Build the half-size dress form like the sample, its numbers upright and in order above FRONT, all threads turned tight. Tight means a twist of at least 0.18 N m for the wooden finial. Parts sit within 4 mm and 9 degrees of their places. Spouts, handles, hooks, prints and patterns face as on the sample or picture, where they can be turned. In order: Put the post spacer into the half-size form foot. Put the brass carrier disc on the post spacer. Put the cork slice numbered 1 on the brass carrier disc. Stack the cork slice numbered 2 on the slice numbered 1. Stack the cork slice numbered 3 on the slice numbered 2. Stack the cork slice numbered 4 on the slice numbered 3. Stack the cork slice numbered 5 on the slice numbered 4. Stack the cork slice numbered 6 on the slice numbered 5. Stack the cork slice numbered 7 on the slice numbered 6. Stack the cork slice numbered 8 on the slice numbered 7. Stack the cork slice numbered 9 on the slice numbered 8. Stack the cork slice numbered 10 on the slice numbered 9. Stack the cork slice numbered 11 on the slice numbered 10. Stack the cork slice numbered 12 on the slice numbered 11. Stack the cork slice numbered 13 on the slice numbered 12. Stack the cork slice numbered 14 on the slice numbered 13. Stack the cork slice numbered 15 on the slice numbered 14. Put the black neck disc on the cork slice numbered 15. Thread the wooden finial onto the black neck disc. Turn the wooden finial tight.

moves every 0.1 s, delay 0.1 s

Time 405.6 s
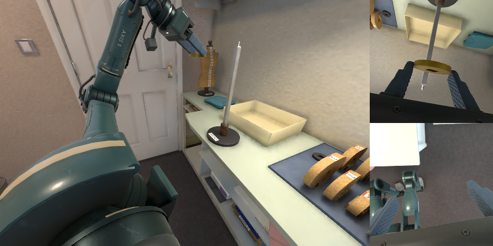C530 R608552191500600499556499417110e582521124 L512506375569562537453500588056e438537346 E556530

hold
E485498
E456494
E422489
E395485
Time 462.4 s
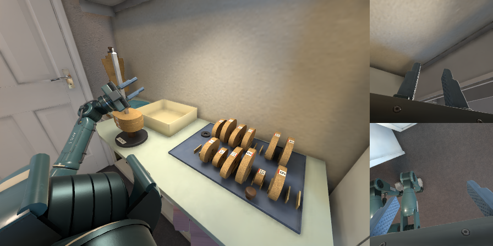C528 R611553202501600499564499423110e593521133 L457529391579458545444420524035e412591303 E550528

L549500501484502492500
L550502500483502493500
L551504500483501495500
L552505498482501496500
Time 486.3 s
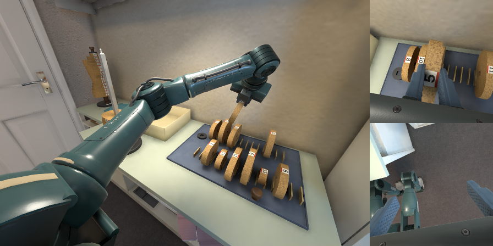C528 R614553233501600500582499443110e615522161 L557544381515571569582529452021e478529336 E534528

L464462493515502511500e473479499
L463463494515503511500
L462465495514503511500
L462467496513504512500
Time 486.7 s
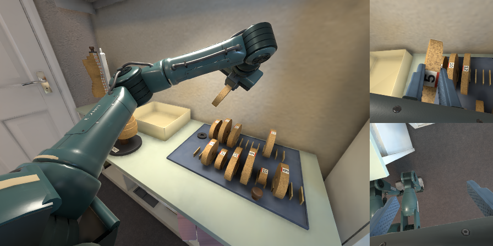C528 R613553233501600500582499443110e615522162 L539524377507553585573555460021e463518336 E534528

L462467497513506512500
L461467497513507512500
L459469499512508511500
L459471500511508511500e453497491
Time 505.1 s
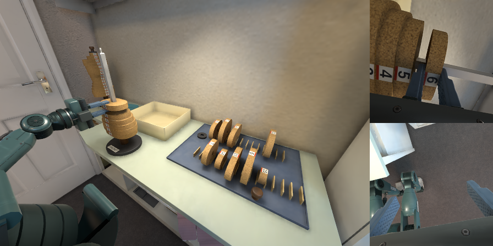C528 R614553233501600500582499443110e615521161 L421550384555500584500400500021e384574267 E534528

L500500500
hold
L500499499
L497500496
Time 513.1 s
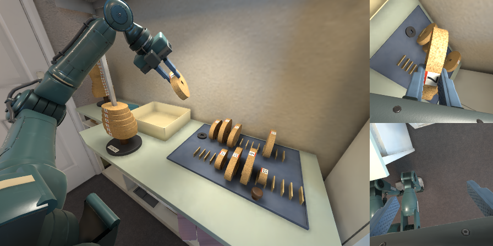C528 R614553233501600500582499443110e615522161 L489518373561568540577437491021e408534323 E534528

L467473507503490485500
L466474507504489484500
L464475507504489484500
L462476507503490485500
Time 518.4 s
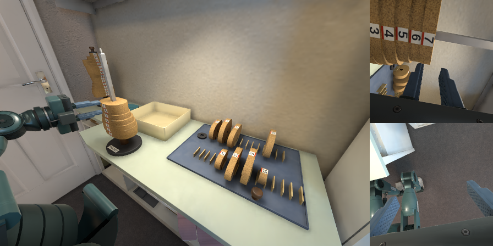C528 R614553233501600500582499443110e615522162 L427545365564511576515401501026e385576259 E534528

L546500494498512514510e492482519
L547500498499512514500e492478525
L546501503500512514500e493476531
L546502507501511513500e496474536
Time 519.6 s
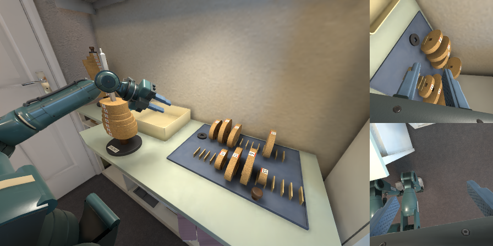C528 R614553233501600500582499443110e615522161 L485550378572555543567429478036e391546306 E534528

L542512525504508515500
L542514526504508515500
L541514526505508515500e546480533
L541515525505507515500
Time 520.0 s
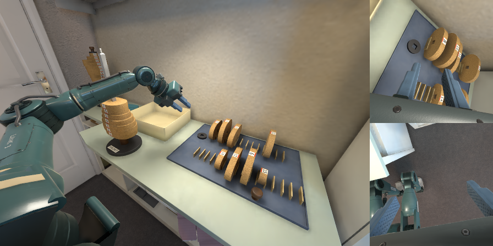C528 R614553233501600500582499443110e615522161 L506557391561570537579451463036e414535328 E534528

L541515524506506515500
L540518523505506515500
L540517522505506516500
L541517520506505516500
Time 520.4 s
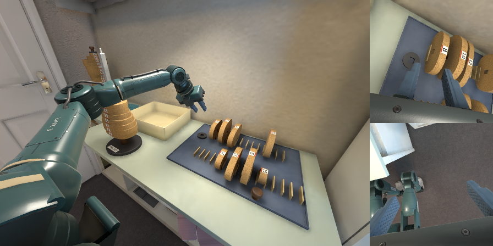C528 R614553233501600500582499443110e615521161 L524564401547580537584473452036e439530338 E534528

L541517519506504515500
L540518517505504515500
L533514513504503513500e559499497
L522509508503502509500e542499495
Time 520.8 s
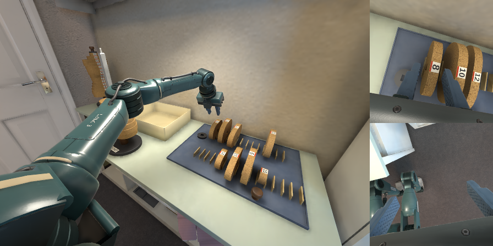C528 R613553233501600500582499443110e615521161 L540571408532586540584493446036e460530340 E534528

L511504505503501504500
hold
hold
L500500500
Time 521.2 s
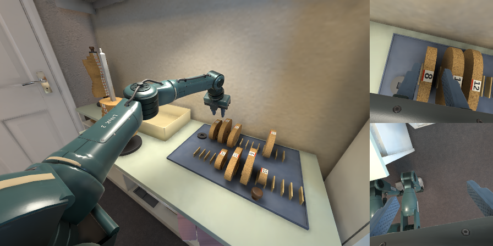C528 R614553233501600500582499443110e615522161 L544573409528586542583500445036e472530338 E534528

L500500500
L500504500
L500510501
L500517501
L500522500
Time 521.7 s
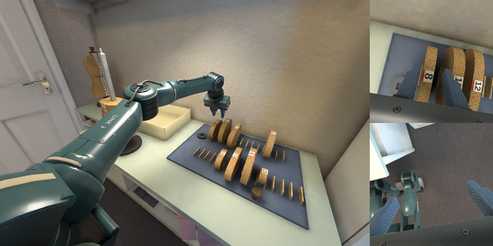C528 R614553233501600500582499443110e615522162 L544575410528586542583500445036e472531339 E534528

L500522500
L500519501
L500512500
L500505500
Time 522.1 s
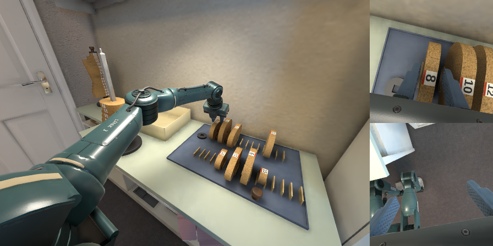C528 R614553233501600500582499443110e615522161 L544585410528586542583500445036e471536339 E534528

hold
hold
hold
L500500500500500500480
hold
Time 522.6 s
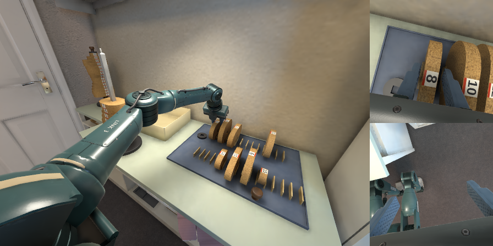C528 R614553233501600500582499443110e615522161 L544585410528586542583500445036e471536339 E534528

hold
hold
hold
hold
L500496500
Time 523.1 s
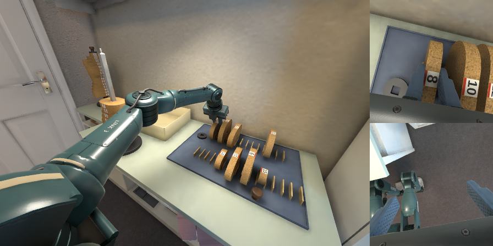C528 R614553233501600500582499443110e615522161 L544585410528586542583500445021e471536339 E534528

L500489500
L498476499500499499500
L494463499501497497500e490481499
L487456499502495493500e475478499
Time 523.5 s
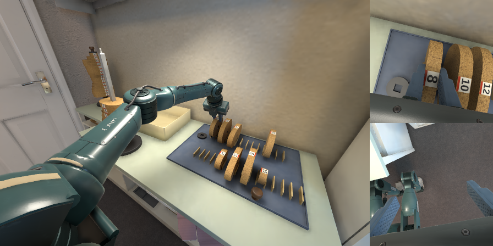C528 R613553233501600500582499443110e615522161 L544578410528586542584499446021e470534339 E534528

L479456498503492488500e460481500
L474459497503490486500
L472461495503489485500
L472462494504489485500
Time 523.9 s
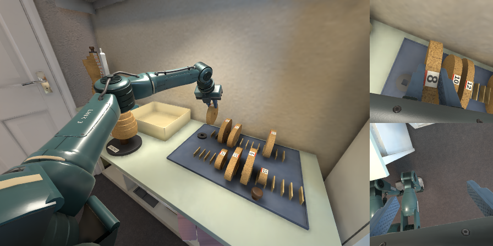C528 R614553233501600500582499443110e615522161 L534559408537578551589486457021e455526339 E534528

L470463494504489485500
L469464493503490485500
L468465493503490485500e461498488
L467465492504489485500e462499486
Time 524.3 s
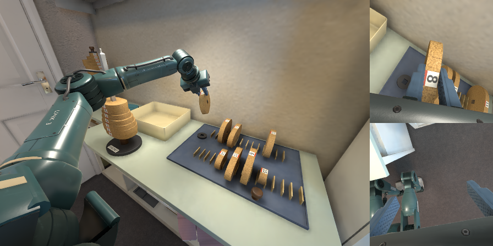C528 R614553233501600500582499443110e615522161 L519541405545563563589464472021e431524334 E534528

L466466491504489486500
L465467492503490486500
L463467491503490485500
L462468490503490485500
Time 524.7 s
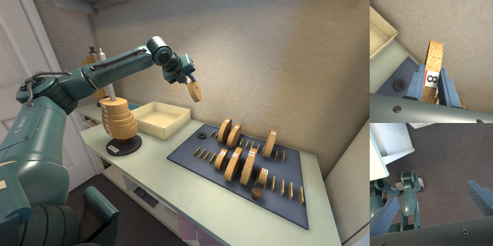C528 R614553233501600500582499443110e615522161 L505528401547551572584448482021e420525329 E534528

L461468490503489485500
L461470490503489485500
L460471490503490485500
L458472489503490485500
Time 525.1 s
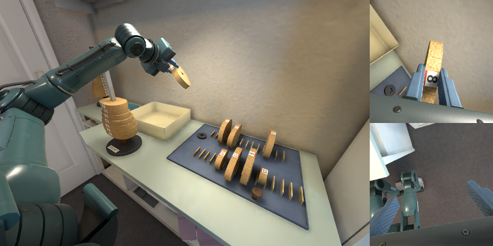C528 R614553233501600500582499443110e615522161 L486512396544534583570429492021e405532320 E534528

L457473489503489485500
L456474489503489484500
L455476489503490485500
L455478490503490485500
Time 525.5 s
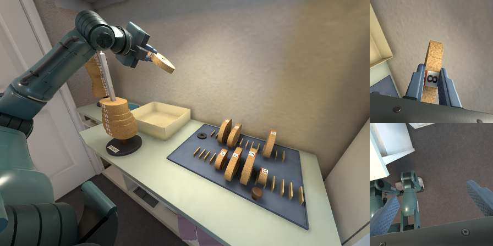C528 R614553233501600500582499443110e615522161 L468502392538522590554416498021e399537315 E534528

L454480490503489485500
L453482490503489485500
L453485490503489485500
L453488491502489485500
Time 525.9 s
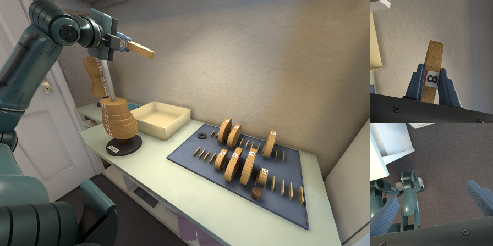C528 R614553233501600500582499443110e615522161 L448494387527511596533406501021e393544308 E534528

Re500500500 L453491492502490485500e494517490
L453494494503490485500
L455497495502490485500
L464500496501491488500
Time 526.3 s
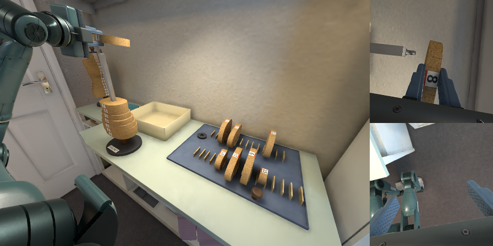C528 R614553233501600500582499443110e615522161 L425490383511502599508400501021e389552301 E534528

L476501498501494492500
L487501499501496496500
hold
L500500500
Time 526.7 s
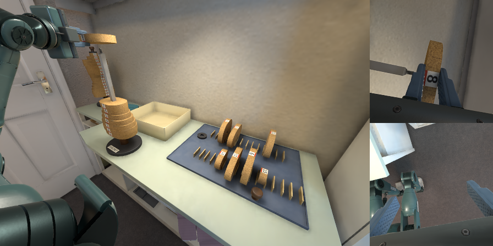C528 R614553233501600500582499443110e615522161 L417491382505500600500400500021e388555300 E534528

hold
hold
L500505500
L500511500
L499515500
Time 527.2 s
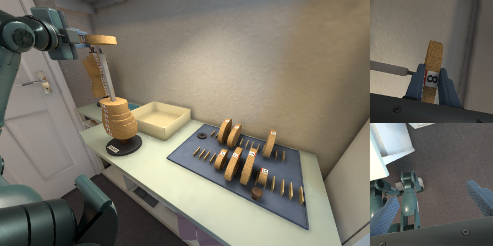C528 R614553233501600500582499443110e615522161 L418492382505500600500400500021e388555299 E534528

L499515501
L500515500
L500516500
L500520500500500499500e500515492
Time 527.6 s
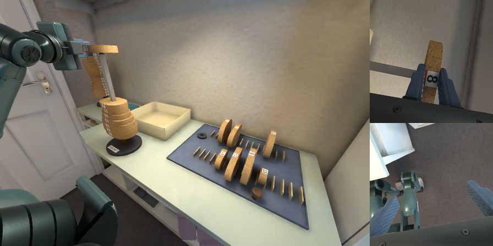C528 R614553233501600500582499443110e615522161 L417499382505500600500400500021e387559295 E534528

L501526501e499518488
L500536501e498522479
L500546501e499525473
L500550501e501527471
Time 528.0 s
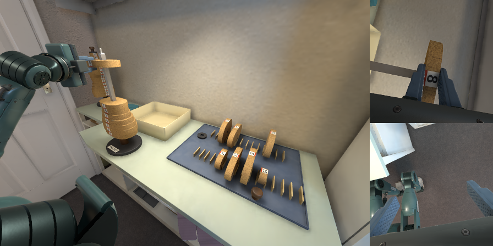C528 R614553233501600500582499443110e615522162 L417515382505500600499400500021e386570286 E534528

L501550501e503526472
L501546501e505523476
L501539501
L501528501
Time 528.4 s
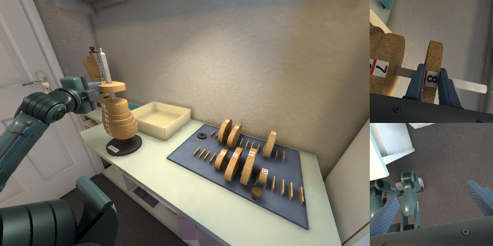C528 R614553233501600500582499443110e615522162 L417533382505500600500400500021e388579277 E534528

L500518501
L500509501
hold
hold
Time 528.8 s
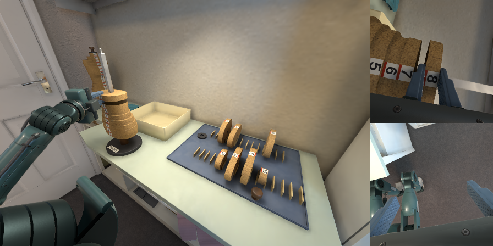C528 R614553233501600500582499443110e615522162 L417540382505500600500400500021e389583272 E534528

hold
L500499501500500500510
L500499501500500500505
hold
hold
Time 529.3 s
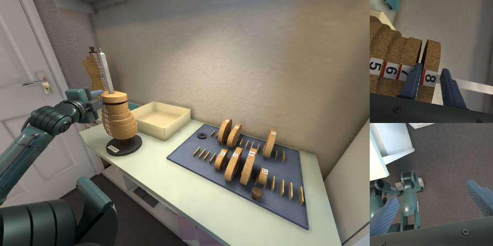C528 R614553233501600500582499443110e615522161 L417540382505500600500400500027e389583272 E534528

L500499497
L499500492
L499500486
L499500480
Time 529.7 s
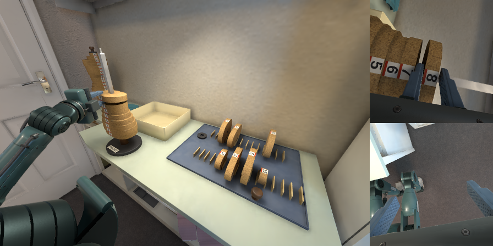C528 R614553233501600500582499443110e615522161 L417540381505500600500400500026e389583270 E534528

L502498477499501502500
L506495475497504506500
L511492478494508509500
L516491482492510511500e488476493
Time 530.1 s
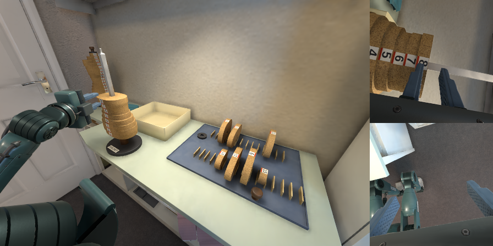C528 R614553233501600500582499443110e615522161 L419539370509504600506400503026e387579261 E534528

L521490485492511513500e489476501
L524490487492512513500e491476509
L525491489491512513500
L526493490491512513500
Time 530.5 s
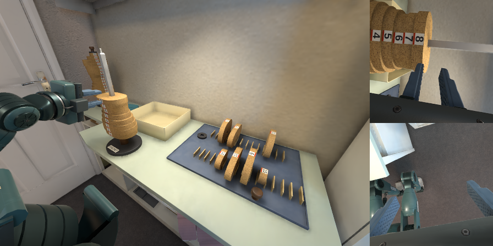C528 R614553233501600500582499443110e615522162 L428534364523519595526404513026e383569264 E534528

L528494491491512512510
L530495491492512512500
L531496492492512512500
L533496493491512513500
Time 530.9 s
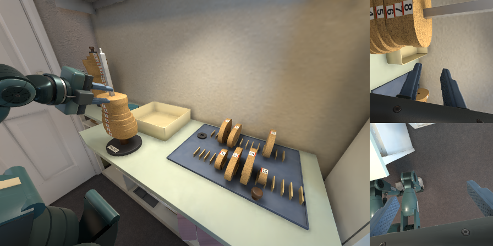C528 R614553233501600500582499443110e615522161 L441531360534537586547413518036e381559275 E534528

L536497493491512513500e506479544
L538499494492512512500
L539500494492512511500
L541502494492512512500
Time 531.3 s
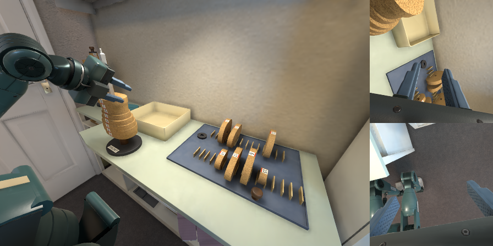C528 R614553233501600500582499443110e615522161 L455531357540553575563425519036e383551289 E534528

L543503494492512512500
L545504495491512512500
L547505495492512511500
L550507495492513511500
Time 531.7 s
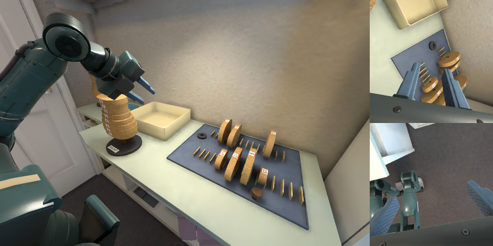C528 R614553233501600500582499443110e615522161 L474532355541569560579440515036e394541310 E534528

L551509495492513512500
L552510495492513512500e549482535
L553512494492513511500e548483528
L553513494493514510500
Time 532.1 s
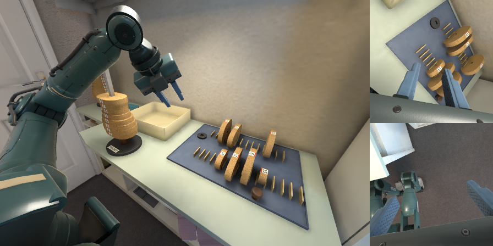C528 R614553233501600500582499443110e615522161 L499536352537584540591459503036e420531331 E534528

L552514495493513510500
L552515495493513510500
L552516494493513510500
L551518493494513509500
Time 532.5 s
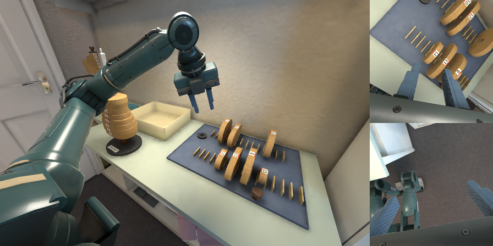C528 R614553233501600500582499443110e615521161 L520542350530592525595471490036e438528337 E534528

L550519492494514509500
L549520492494515510500e556498499
L547523491495515510500e554499495
L543525491496515510500e551502491
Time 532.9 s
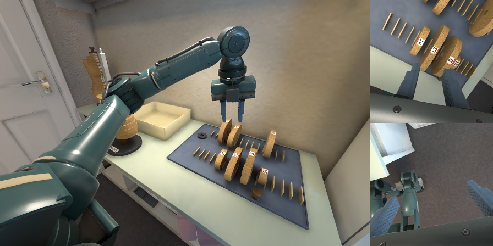C528 R614553233501600500582499443110e615522161 L544552346517598508594486469036e469528338 E534528

L536529491496515509500e546508490
L529534491497515509500e539510489
L519532494498512507500
L509525497499508505500
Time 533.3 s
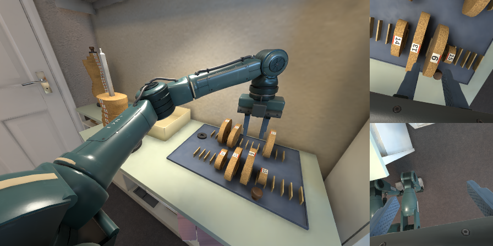C528 R613553233501600500582499443110e615521161 L558563343505600501587496452036e484530335 E534528

L502515499500504502500
hold
L499501500
hold
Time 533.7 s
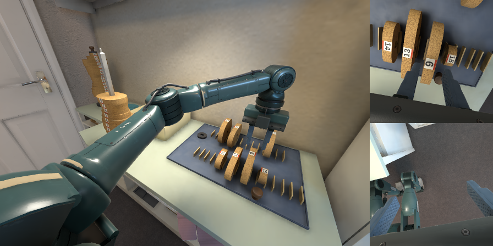C528 R614553233501600500582499443110e615521161 L560571342500600500583500445036e488533333 E534528

hold
L500506500
L500514500
L500521500
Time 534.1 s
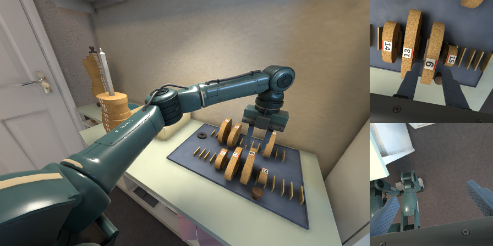C528 R614553233501600500582499443110e615521162 L560573342500600500584500445036e487534334 E534528

L500524499
L500522499
L500516500
L500508500
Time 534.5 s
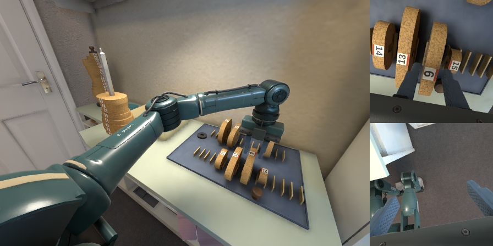C528 R614553233501600500582499443110e615521161 L560581342500600500584500445036e487538335 E534528

L500503500
hold
hold
L500500500500500500480
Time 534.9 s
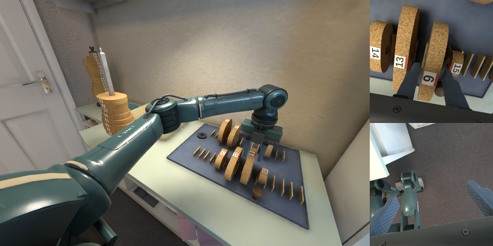C528 R614553233501600500582499443110e615521162 L560583342500600500584500445036e486540335 E534528

hold
hold
hold
hold
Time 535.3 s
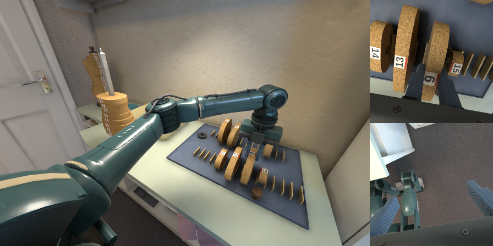C528 R614553233501600500582499443110e615521162 L560583342500600500584500445021e486540335 E534528

hold
L500498500
L500492500
L500483500
L498469500501501501500
L493457501503503501500e499474497
